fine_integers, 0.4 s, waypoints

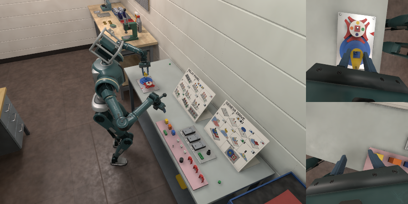R 467 -239 104, 29 31 -91, 74 -67 0, 66. L 338 281 109, 8 -36 -93, -98 -21 0, 37. Base. Camera 378 -1463 1270, 1 75 -66, 100 -2 -1
46657,-23923,10408,-26569,-11802,-5926,6557,33826,28058,10858,22388,-18007,4276,3664,0,0,0

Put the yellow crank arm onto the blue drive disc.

46630,-23948,10407,-26472,-11974,-5982,6557,33777,27995,10145,22357,-18042,4254,0,4,-5,-1
